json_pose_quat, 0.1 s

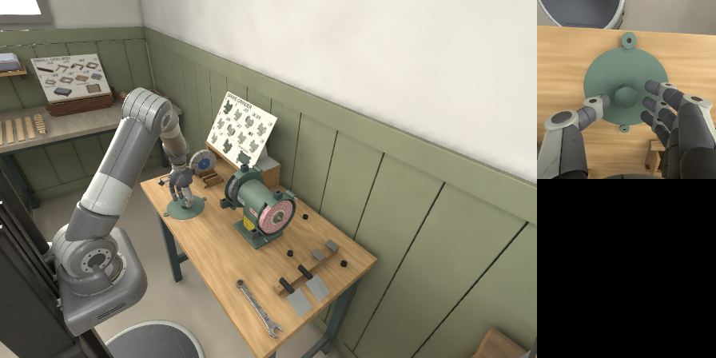R 445 331 46, 0 0 -100, -1 100 0, 56, tips 0 -41 176, 30 38 178, 0 38 178, -30 38 178. Base. Camera 125 -645 882, 52 62 -58, 79 -61 5
{"arm": {"position": [0.445, 0.331, 0.046], "rotation": [0.002, 0.007, -1.000, 0.002], "gripper": 0.056, "thumb": [0.000, -0.041, 0.176], "index": [0.030, 0.038, 0.178], "middle": [0.000, 0.038, 0.178], "ring": [-0.030, 0.038, 0.178]}, "base": [0.000, 0.000, 0.000]}

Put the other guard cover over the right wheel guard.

{"arm": {"position": [0.445, 0.331, 0.034], "rotation": [0.001, 0.007, -1.000, 0.001], "middle": [0.000, 0.039, 0.178], "ring": [-0.030, 0.039, 0.178]}}
